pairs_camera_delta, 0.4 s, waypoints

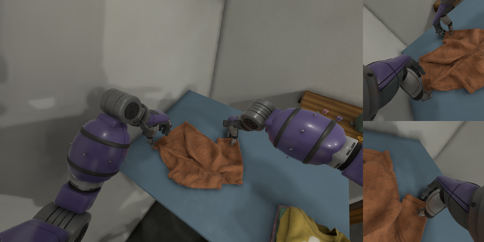R 198 69 646, -1 78 62, 3 -62 78, 27, tips 15 25 125, 21 68 126, 4 65 126, -12 65 122. L -78 59 562, -7 73 68, -59 52 -61, 52, tips 15 -13 124, 21 -81 125, 4 -81 125, -13 -81 122. Base. Head 8 48. Camera 544, 0 -67 -74

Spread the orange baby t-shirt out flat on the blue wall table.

R: position x=+1 y=+8 z=-2 rotation rx=+0.2 ry=+0.3 rz=-0.3 grip=-16 thumb thumb_x=+0 thumb_y=+8 thumb_z=+0 index index_x=+0 index_y=-9 index_z=+0 middle middle_x=+0 middle_y=-10 middle_z=+0 ring ring_x=+0 ring_y=-10 ring_z=-1 | L: position x=+0 y=+0 z=+0 grip=-1 thumb thumb_x=+0 thumb_y=+0 thumb_z=+0 index index_x=+0 index_y=+0 index_z=+0 middle middle_x=+0 middle_y=+0 middle_z=+1 ring ring_x=+0 ring_y=+0 ring_z=+0 | base forward=+0 left=+0 turn_left=+0.0
